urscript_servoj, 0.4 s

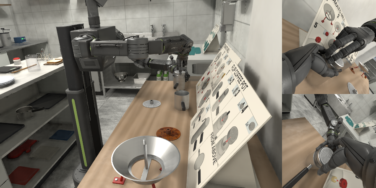R joints 91 17 -94 72 120 -63 -53, 539 38 113, 1 -2 -100, -18 98 -2, 79, tips 13 -7 104, 20 85 105, 5 85 105, -9 33 55, -18 33 49. L joints 30 38 -42 93 118 -30 19, 538 44 84, -17 -98 -8, -98 17 7, 59, tips 14 -6 105, 17 -76 106, 3 -79 105, -11 -80 102, -23 -77 91. Torso joints 706. Base. Camera 612 -1159 461, -24 90 -38, 97 23 -6
servoj([1.5880, 0.2960, -1.6424, 1.2526, 2.0902, -1.0938, -0.9283]) # right
rq_move(6) # right
set_thumb([0.013, -0.007, 0.104]) # right
set_index([0.020, 0.085, 0.105]) # right
set_middle([0.005, 0.085, 0.105]) # right
set_ring([-0.009, 0.033, 0.055]) # right
set_little([-0.018, 0.033, 0.049]) # right
servoj([0.5280, 0.6548, -0.7320, 1.6303, 2.0520, -0.5230, 0.3281]) # left
rq_move(67) # left
set_thumb([0.014, -0.006, 0.105]) # left
set_index([0.017, -0.076, 0.106]) # left
set_middle([0.003, -0.079, 0.105]) # left
set_ring([-0.011, -0.080, 0.102]) # left
set_little([-0.023, -0.077, 0.091]) # left
set_torso([0.706])
set_base([0.000, 0.000, 0.0000])

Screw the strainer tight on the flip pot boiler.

servoj([1.5788, 0.1806, -1.6470, 1.0221, 2.2464, -1.3204, -1.3321]) # right
rq_move(82) # right
set_thumb([0.013, 0.008, 0.105]) # right
set_index([0.020, 0.076, 0.106]) # right
set_middle([0.005, 0.074, 0.105]) # right
set_ring([-0.009, 0.034, 0.055]) # right
set_little([-0.018, 0.033, 0.050]) # right
servoj([0.5311, 0.6571, -0.7339, 1.6325, 2.0522, -0.5227, 0.3356]) # left
rq_move(115) # left
set_thumb([0.013, -0.041, 0.098]) # left
set_index([0.018, -0.063, 0.106]) # left
set_middle([0.003, -0.067, 0.104]) # left
set_ring([-0.010, -0.075, 0.102]) # left
set_little([-0.023, -0.075, 0.092]) # left
set_torso([0.704])
set_base([0.000, 0.000, -0.0001])
